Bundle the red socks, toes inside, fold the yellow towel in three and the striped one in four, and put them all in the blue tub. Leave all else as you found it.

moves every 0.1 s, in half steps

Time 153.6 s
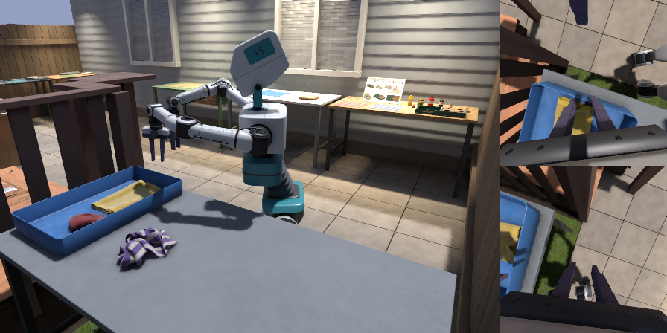C521 R395649701497600499537501593038e462568735 L382649652493600505599507489037e434590591

hold
hold
hold
B500500502
B500500509
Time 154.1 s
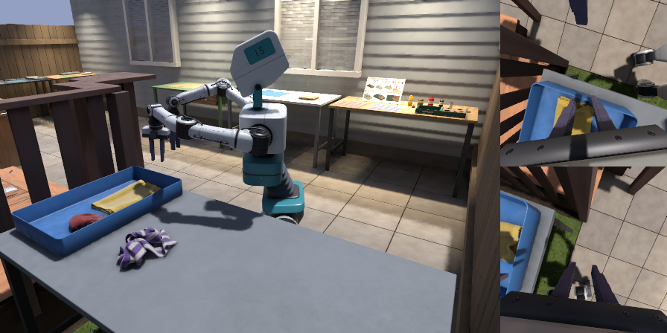C521 R394649701497600500537501593038e462568735 L382649652493600505599507489037e434590591

B501500519
B502500528
R500502497 B502500537
R500500497 L499500499 B502500546
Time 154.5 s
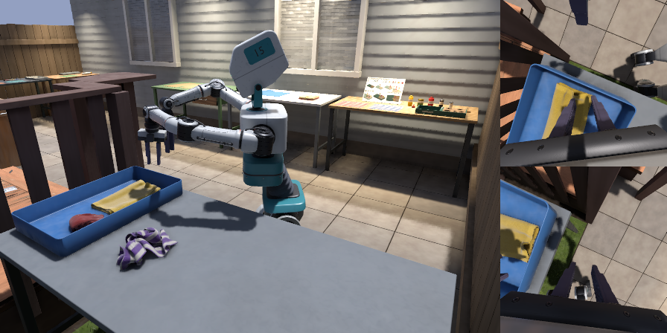C521 R388649687498600499528501596038e454568729 L380649638493600505600507499037e437590583

L500500497 B502500554
R499500499 B502500560
R499500499 B503500566
B503500571
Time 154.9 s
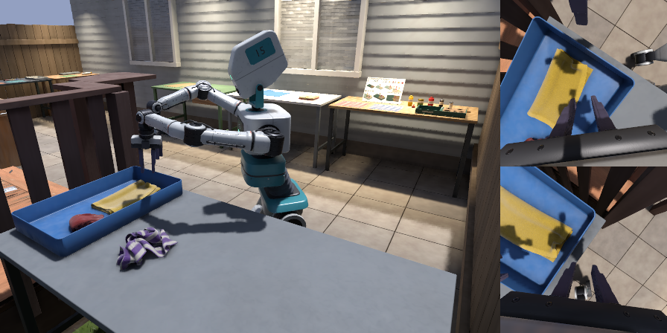C521 R379649660498600499509501600038e436568714 L381649609492600503598508518037e447590567

L500500497 B503501575
B503501578
R500500497 B504500579
B504500579
